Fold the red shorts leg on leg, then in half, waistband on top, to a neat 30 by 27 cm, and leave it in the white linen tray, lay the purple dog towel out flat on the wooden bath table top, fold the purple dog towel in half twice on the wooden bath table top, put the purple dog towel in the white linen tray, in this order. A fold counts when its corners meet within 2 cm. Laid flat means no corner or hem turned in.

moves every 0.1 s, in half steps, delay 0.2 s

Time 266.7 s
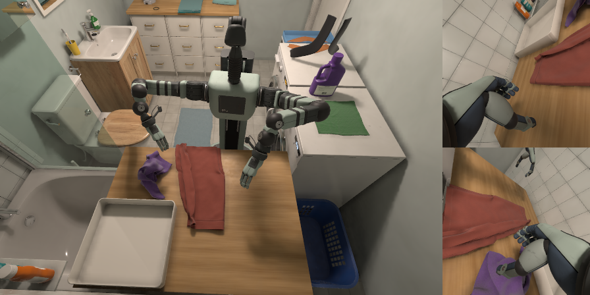C555 R427709405502600498558497419061t512502605i518577605m503576605r490577602e391680480 L533705355501599487557510582061t513497604i517424605m503424605r490423602e607657412

L515498506
hold
hold
R502498502
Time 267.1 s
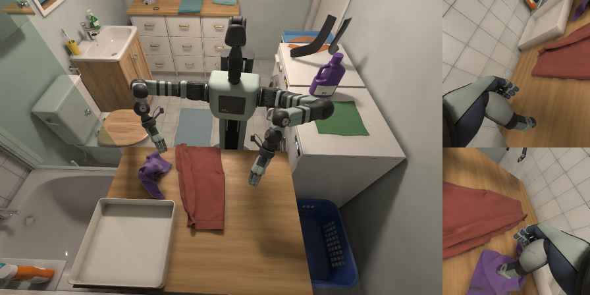C555 R427708402500600500553500415061t512502605i518577605m503576605r490577602e392679478 L538705356499600490551509586061t513497604i517424605m503424605r490423602e610657413

L502500502
hold
R503500504500498500500t500503500i500496500m500496500r500497500 L498500500498502500500t500495500i500504500m500503500r500504500
R505502509500494502500t500507500i500492500m500493500r500493500 L490500500496506501500t500493500i500505500m500505500r500505500
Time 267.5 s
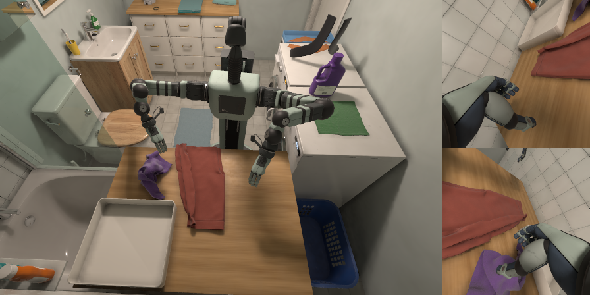C555 R427708402500600500554500416061t512502605i518577605m503576605r490577602e392679478 L538705356500600490551509585061t513497604i517424605m503424605r490423602e610657413

R508504515501488504500t500510500m500490500r500490500 L479504497494510503500i500505500m500505500r500505500
R513506520503484506500t500504500i500494500m500495500r500495500 L471506494493514505500t500494500i500505500m500505500r500505500
R518508524505480505500t500504500i500495500m500495500r500495500 L462508492491518507500i500505500m500505500r500505500
R520510527505474507500t500500499i500499500m501500500 L454510491489522508500t500489500i500506500m500503500e493528481
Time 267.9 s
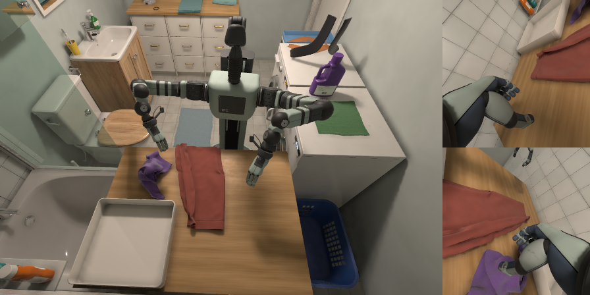C555 R428709404498600501559502419047t513510605i518569605m503569605r490569602e392679478 L534706355498599487556512582050t513491604i517429605m503429605r490428602e610658413

R521512529503472510500t501512499i500494500m500497500 L450512491487524508500t500500501i500501500m500501500r500501500
R523512529505472509500t500501500i500499500m500499500 L450514489487524510500t500494500i500504500m500503500r500501500
R523514529505472507500t500502500i500498500e503488495 L450516489487524510500t500504500i500499500m500501500
R524514527505472507500t500497500i500501500e502486498 L450516489487524510500
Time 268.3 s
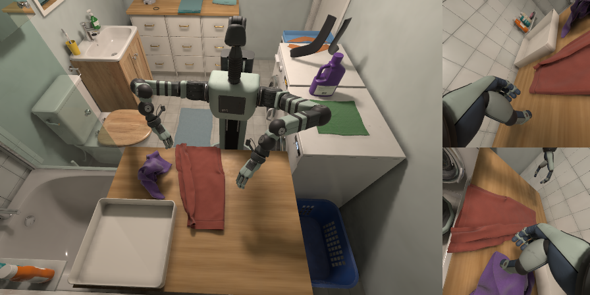C555 R432712411490599503575509434036t513516604i518564605m503566605r490566602e392678477 L522709352488597479569523568040t513486605i517434605m503432605r490432602e608664408

R524514527505474507500t500499500e503486493 L450516491487524508500
R526516524505472509500e500488490 L450518491487524508500
R526518524503472510500e502488490 L448518490487524510500
R526518522503474508500e505484491 L450518489487524510500
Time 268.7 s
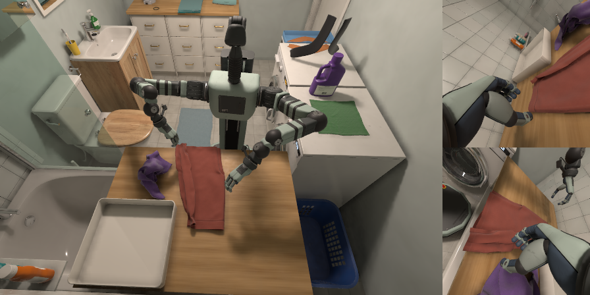C555 R437716416483599504586517452039t513514604i518565605m503565605r490566602e392675477 L510713349478594473579534552042t513488605i517433605m504433605r490432602e604670404

R526516522505474507500e504480489 L448518490489524508500
R526518524505474507500e506482485 L448520490489522508500
R526520522505474507500e506480485 L448522490489522510500
R527522520505476507500e508476483 L448524490489522510500
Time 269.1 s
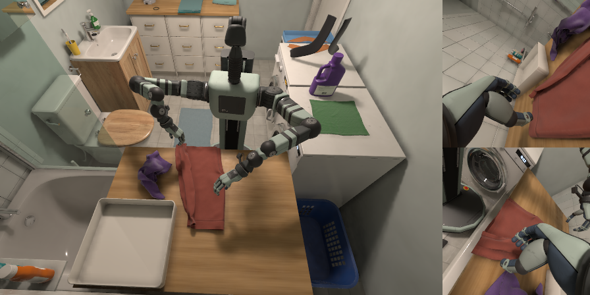C555 R443720421476597503593524471039t513514604i518565605m503565605r490566602e393672475 L498717346467589470584543534042t513488605i517433605m504433605r490432602e598676400

R529522520503476508500e509476480 L448526490487522508500
R529524520503476508500 L448526490487520508500
R527522518505476507500 L450526491489520508500
R525520517503478506500 L456524490491518507500
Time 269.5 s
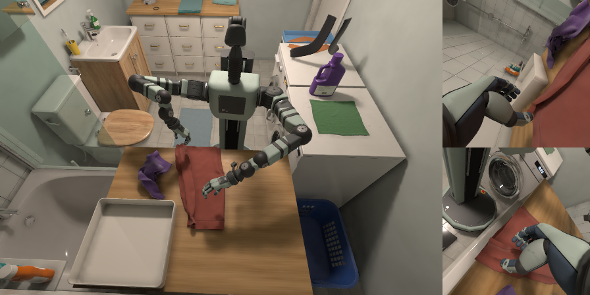C555 R448725425470595501595530489039t513514604i518565605m503565605r490566602e395667471 L485723343456584469585550515042t513488605i517433605m504433605r490432602e588683396

R522516513503484504500 L465518493493514507500
R518512509503488504500 L475512496495510505500
R511506506 L486506498496506503500
R507502503500498500500
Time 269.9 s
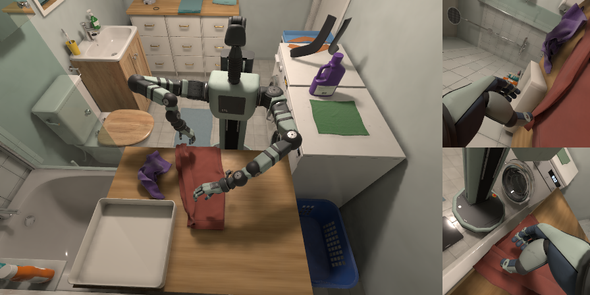C555 R452729427466594499594534503039t513514604i518565605m503565605r490566602e397664465 L476727341449580470584554503042t513488605i517433605m503433605r490432602e580688394

R502500502500498500500
hold
hold
hold
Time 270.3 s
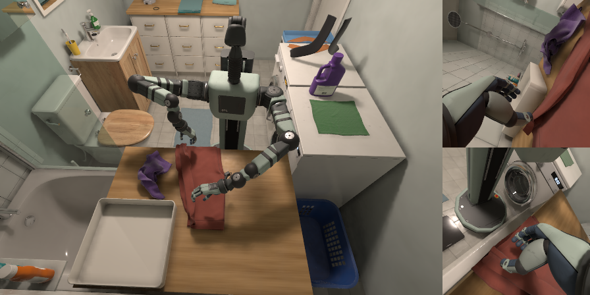C555 R453730428466594499594534504039t513514604i518565605m503565605r490566602e397664465 L476728341448580470584554501042t513488605i517433605m503433605r490432602e579688394

hold
L502500500
hold
L500498502
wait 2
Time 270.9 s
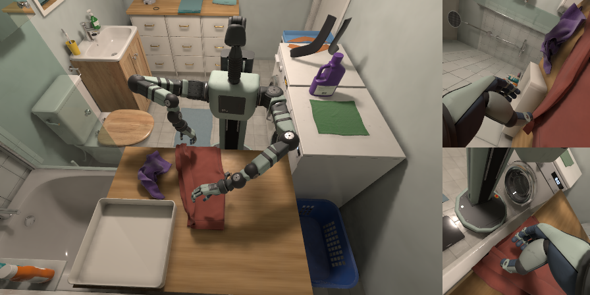C555 R453730427466594499594534504039t513514604i518565605m503565605r490566602e397664465 L475728341448580470584554501042t513488605i517433605m504433605r490432602e579688394

R502500502 L500502500
R502504502 L498508498
R500510502 L495516495
R498514502 L493520493
R498516500 L491522491
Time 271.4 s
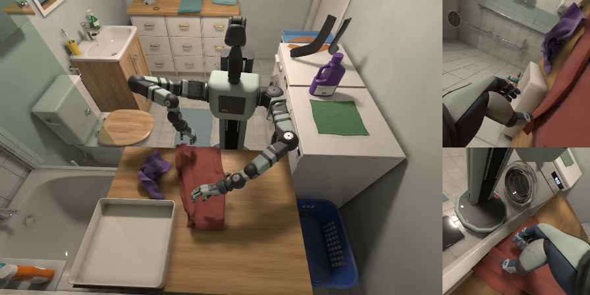C555 R453731427466594499594534504039t513514604i518565605m503565605r490566602e397664464 L475729340448580470584555501042t513488605i517433605m504433605r490432602e577689394

R498518500 L488524490
R496522503 L486526490
R494524501 L486526490
R494524501 L486524490
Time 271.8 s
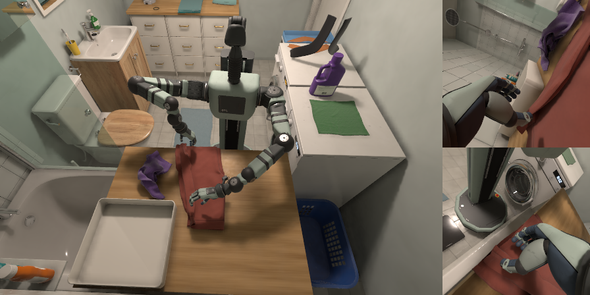C555 R452735427466594499594534504039t513514604i518565605m503565605r490566602e397666464 L472735338448580470584554501042t513488605i517433605m503433605r490432602e571693394

R494524501 L487526492
R494522501 L487524494
R494520503 L489518496
R496516503 L493512497
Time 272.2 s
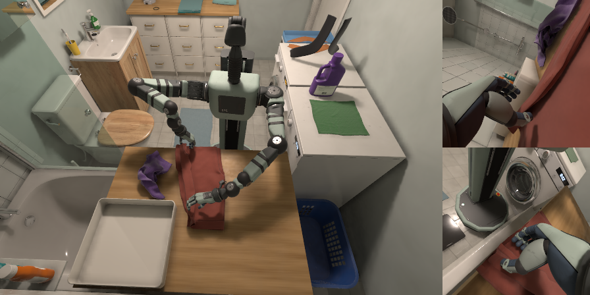C555 R450741427466594499594534504039t513514604i518565605m503565605r490566602e396669464 L468741335448580470584554501042t513488605i517433605m503433605r490432602e565697394

R498510502 L496508499
R500504500
L500500502
hold
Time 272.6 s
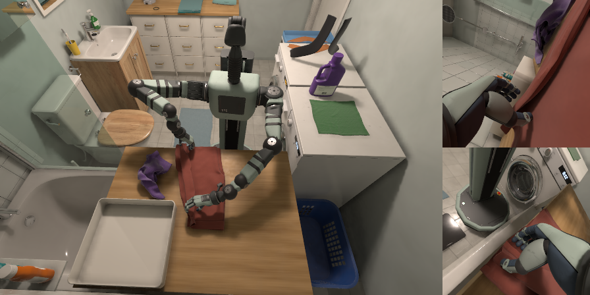C555 R449744427466594499594534504039t513514604i518565605m503565605r490566602e395670464 L466744334448580469584554501042t513488605i517433605m504433605r490432602e562699395

hold
R500502502499500492500
R498504502500500486500
R498504502502500484500 L502498502
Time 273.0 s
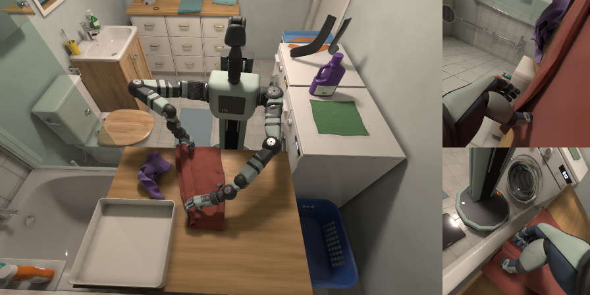C555 R449744427467594498594534504039t513514604i518565605m503565605r490566602e395671465 L466744334448580469584554501042t513488605i517433605m503433605r490432602e562699395

R500504500500500484500
hold
R500500502500500498500
R502500500
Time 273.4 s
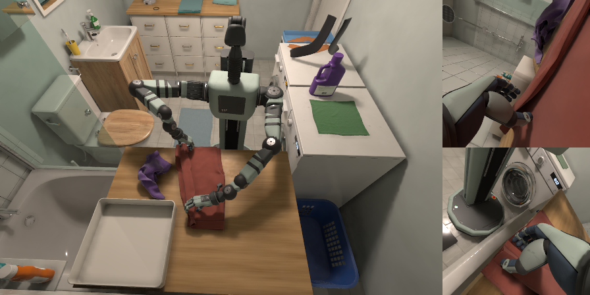C555 R448745427478598498597522504038t513514604i518564605m503565605r490566602e393676470 L466744334448580469584554501042t513488605i517433605m504433605r490432602e562699395

hold
Rt500501500i500499500m500499500r500498500 Lt500498500i500502500m500502500r500502500
Rt500505500i500496500m500496500r500495500 Lt500495500i500505500m500505500r500505500
Ri500495500r500495500 Lm500505500
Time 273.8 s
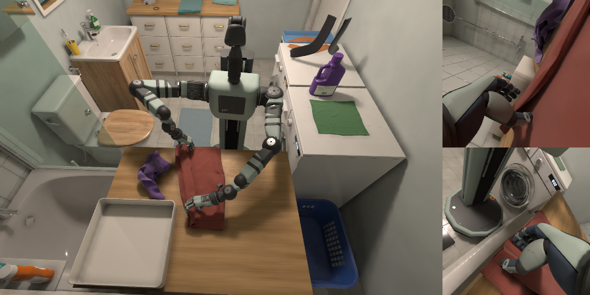C555 R448745427478598499598522504038t513514604i518564605m503565605r490566602e393676470 L466744334448580469584554501042t513488605i517433605m504433605r490433602e562699395

Rm500496500r500495500 Lt500495500i500505500m500505500r500505500
Rt500504500i500496500m500496500r500495500 Lt500496500i500505500m500505500r500505500
Ri500496500m500496500r500495500 Lt500496500i500505500m500505500r500505500
Rt500504500i500496500m500496500r500495500 Lt500496500i500505500m500505500r500505500
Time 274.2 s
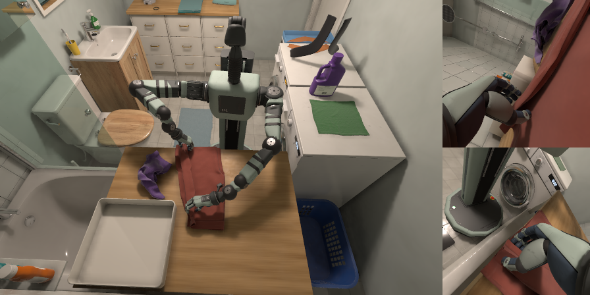C555 R448745427478598499598522504030t513518604i518560605m503561605r490560602e393676470 L466744334448580469584554501031t513483605i517439605m504439605r490438602e562699395

Rt500504500i500496500m500496500r500495500 Lt500496500i500505500m500505500r499505500
Rt500504500i500496500m500496500r500495500 Lt500495500i500505500m500505500r499505500
Rt500504500i500495500m500496500r500495500 Lt500495500i500505500m500505500r500505500
Rt499505500i500495500m500496500r500495500 Lt500495500i500505500m500505500r500505500
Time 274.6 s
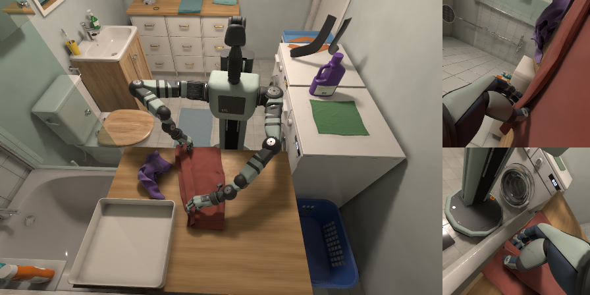C555 R448745427478598499598522504020t513522604i518555605m503555605r490553602e393676470 L466744334448580469584554501019t513478605i517446605m504446605r489445602e562699395

Ri500495500m500496500r500495500 Lt500495500i500506500m500505500r500505500
Rt500505500i500495500m500496500r500495500 Lt500495500i500506500m500506500r500505500
Rt500505500i500495500m500496500r500494500 Lt500495500i500506500m500506500r500505500
Rt500505500i500494500m500496500r500494500 Lt500495500i500506500m500506500r500505500
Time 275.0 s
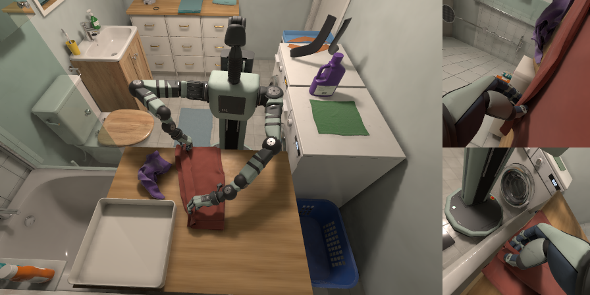C555 R448745427478598499597522504011t512526605i518549605m504550605r490547602e393676470 L466744334448580469584554501007t513472605i517452606m504452606r489451602e562699395

Rt500506500i500494500m500495500r500494500 Lt499495500i500506499m500506500r500505500
Rt500507499i500493499m500495500r500494499 Lt499494499i500507498m500506499r500505500
Rt500508499i499492498m500495500 Lt500493499m500506499r500505500
Rt500504499m500494500 Lt501489497m500504498r500505500
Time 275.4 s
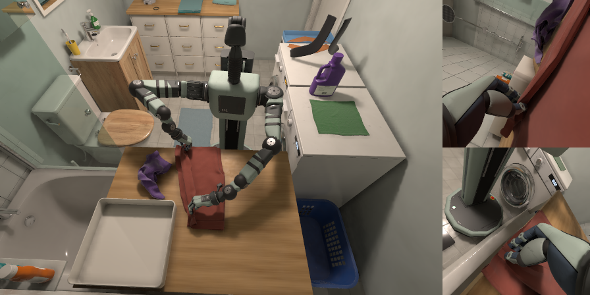C555 R448745427478598499597522504005t513528606i518545606m503546606r489541603e393676470 L466744334448580469584554501000t513470605i518457606m503458607r489457602e562699395

Ri499497499m500494499r500499500 Lt503472487i498515493m501509494
Rt500507498i500497499 Lt506459474i497525486m502514491
Rt502524491i499489495m501495496 Lt507455469i496528483m501516490
Rt504539481i498480490m501491494
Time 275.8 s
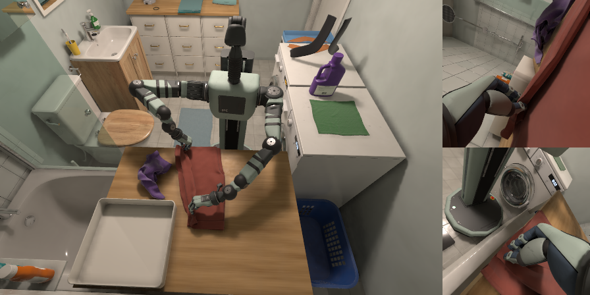C555 R448745427478598498597522504003t513527606i518542606m503542606r489539602e393676470 L466744334448580469584554501000t512467605i518457606m504459606r489462602e562699395

Rt507548468i496474484m501487491
hold
Rt507547469
hold
hold
Rm501485491
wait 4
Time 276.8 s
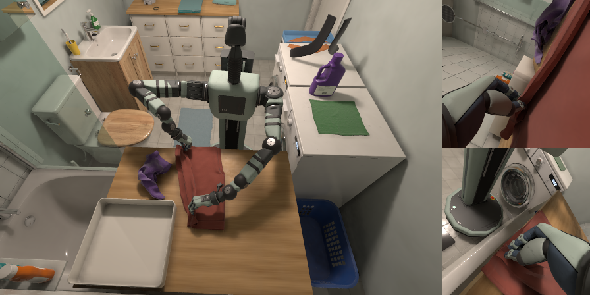C555 R448745427478598498597522504001t513529605i518541605m503544606r489539603e393675470 L466744334448580469584554501000t512467605i518456606m504459606r489462602e561699395

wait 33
R503494504502500498500 L502492502
R501484504 L500486502502500498500
R500474502499500496500 L501480504501498494500
R500464500499500496500 L499474504501498494500
R500456500501500494500 L501468504501498494500
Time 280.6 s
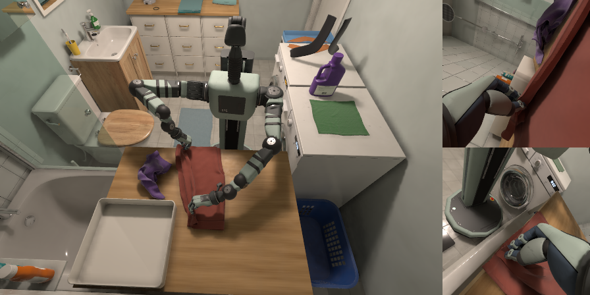C555 R448742427480598499598520504001t513529605i518541605m503544606r489539603e393675471 L466742334450581470585553502000t512467605i518456606m504459606r489462602e562697394

R500452500501502494500 L501464504501498492500
R502452502501502494500 L502466502500498490500
R502454502501500494500 L503466504502498490500
R506454499499500494500 L505466503503498491500e494478499
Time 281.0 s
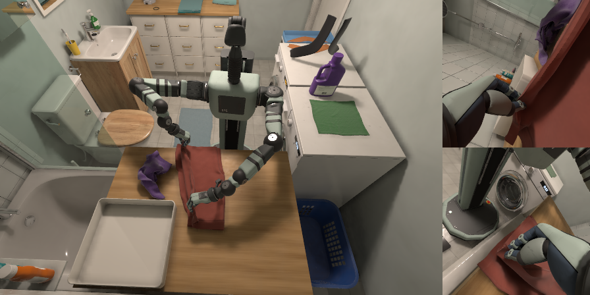C555 R448732427485599500599515504001t513529605i518541605m503544606r489539603e393674474 L466735334456584470588547504000t512467605i518456606m504459606r489462602e561690394

R512454500499500494500 L509466503501498492500
R518456501501500494500 L514470502500498490500
R522458501501500494500e503494491 L516468502500498490500
R524458498501500492500e503494491 L518470501503498491500
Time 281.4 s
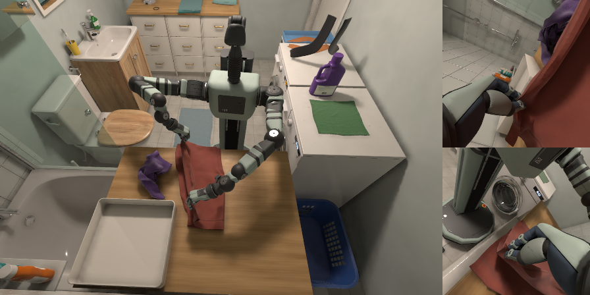C555 R450722426490599500599510504001t513530605i518542605m503544606r489539603e393671475 L468728334463588470591541506000t512467605i518456606m504459606r489462602e562683394

R528458500501500492500 L522470501503498491500
R534456499499500494500 L527470502501498492500
R536460501499500494500 L529470502501498492500
R536464499501500494500 L529474502501498492500
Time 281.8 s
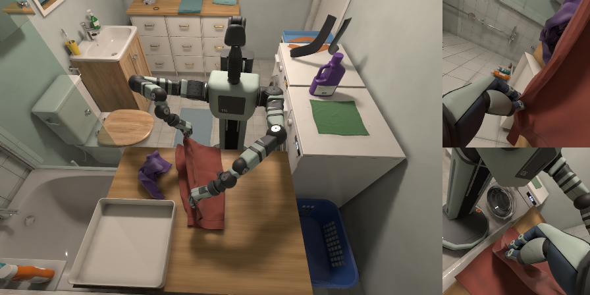C555 R456713426495600500600505504000t513530605i518542605m503544606r489539603e394669473 L472722334469591471594535508000t512467605i518456606m504459606r489462602e564677395

R532470499501500494500 L525478502501498492500
R524478500499500494500 L518484501501498494500
R518484501 L514488502
L509492503500500498500
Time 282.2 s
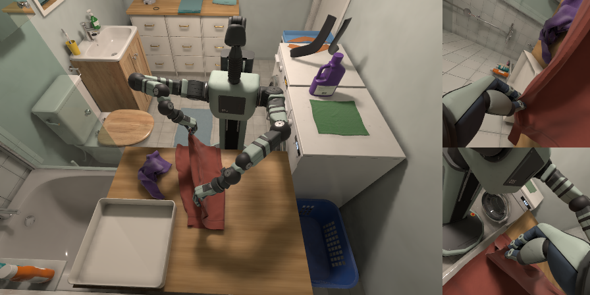C555 R463707426499600500600501505000t513530605i518542605m503544606r489539603e395666472 L477718334475592471595529510000t512467605i518456606m504459606r489462602e566672395

R506496501
L502500502
hold
hold
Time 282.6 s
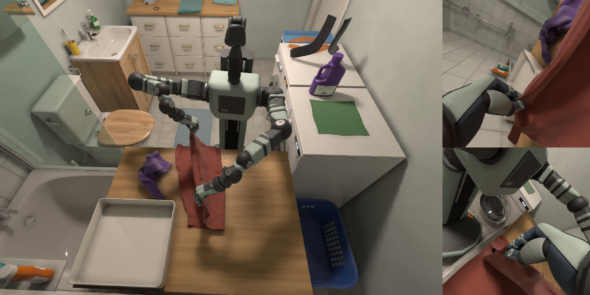C555 R464705425500600500600500505000t513530605i518542605m503544606r489539603e395665471 L478717334476593471595528510000t512467605i518456606m504459606r489462602e566671396

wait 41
R509494503 L507494503
R514488502 L512490502
R522482501 L518486501
R532476499 L523482503
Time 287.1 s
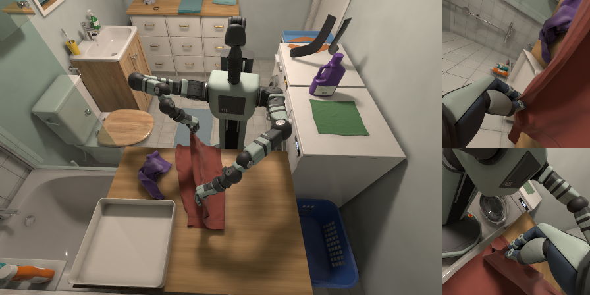C555 R465705425500600500600500505000t513530605i518542605m503544606r489539603e396664471 L479716334476593471595528510000t512467605i518456606m504459606r489462602e567671396

R538474500 L527480502t508458470
R542472500 L530480499
R544474499 L531482501
R544476499500502498500 L533484501
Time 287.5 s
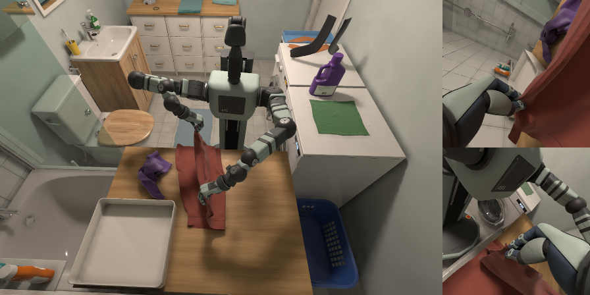C555 R472700425500600500600500505000t513530605i518542605m503544606r489539603e398661468 L483713334476593471595528510000t512467605i518456606m504459606r489462602e570669396

R546480499 L533486501502500498500
R546482499 L535488501501498496500
R548484499 L535488501501498496500
R549486501 L536488501501498494500
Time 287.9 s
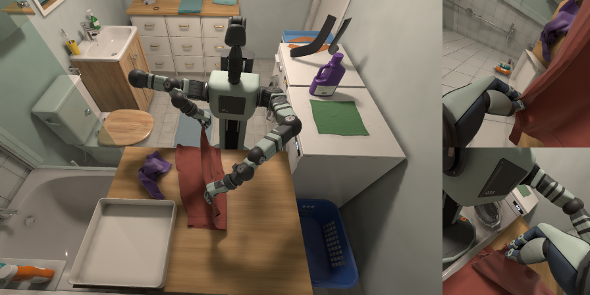C555 R483695424500600500600500504000t513530605i518542605m503544606r489539603e403654462 L491710333477593472596527511000t512466605i518456606m504459606r489462602e576666397

R549486501 L536492501501498494500
R549488501 L536492501501498494500
R544490499e525484468 L535494503501500494500
R538492500e524488470 L531494501501500494500
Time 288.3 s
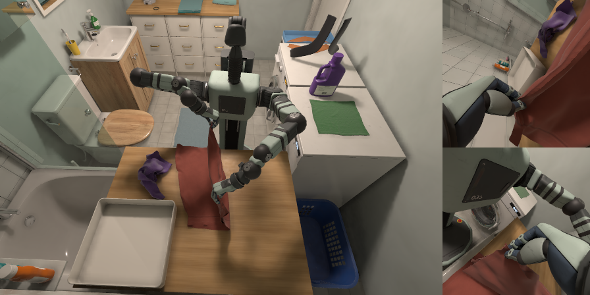C555 R493692424500600500600500504000t513530605i518542605m503544606r489539603e408648456 L499708333482594472597522513000t512466605i518456606m504459606r489462602e580663399

R531496501e519490479 L522496501
R520498501e514494486 L514498502500500498500
R510498502 L509498503500500498500
hold
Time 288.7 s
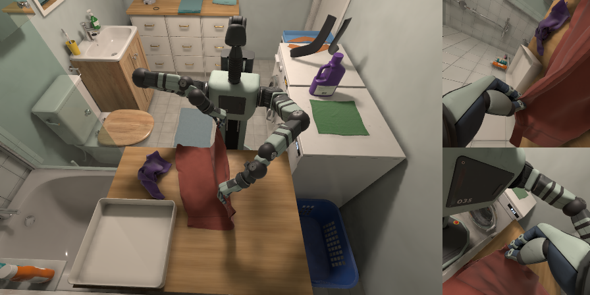C555 R500691424500600500600500504000t513530605i518542605m503544606r489539603e412646452 L504708333484595473597520513000t512466605i518456606m504459606r489462602e582661399

hold
hold
hold
hold
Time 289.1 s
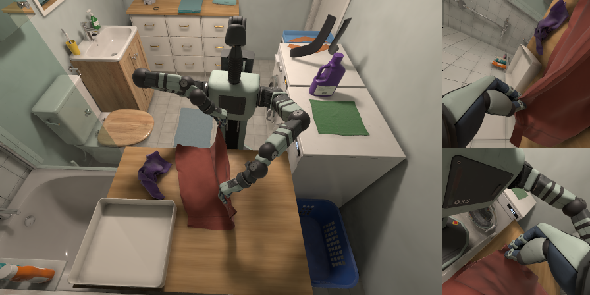C555 R500691424500600500600500504000t513530605i518542605m503544606r489539603e413646451 L504707333485595473597519513000t512466605i518456606m504459606r489462602e583661400

hold
hold
L501498504
hold
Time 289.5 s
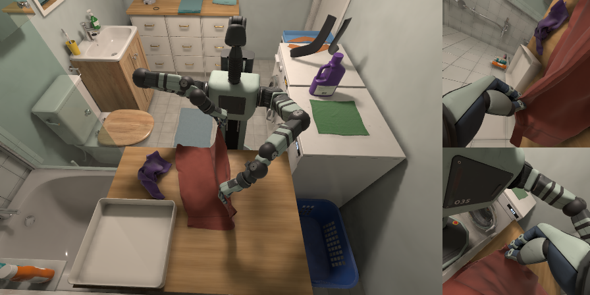C555 R500691424500600500600500504000t513530605i518542605m503544606r489539603e413646451 L504707333485595473597519513000t512466605i518456606m504459606r489462602e583661400

hold
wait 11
R510498502 L505500503
R520496501 L509500503
R529494502 L512498502
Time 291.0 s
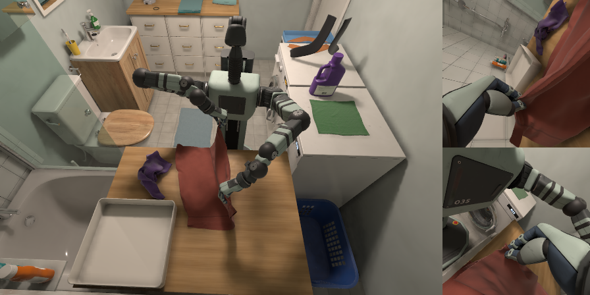C555 R501691424500600500600500504000t513530605i518542605m503544606r489539603e413646451 L504707333485595473597519513000t512466605i518456606m504459606r489462602e583661400

R535492501 L514498502
R537492503 L514498502
R535494503 L514498502
R529494502 L512498502
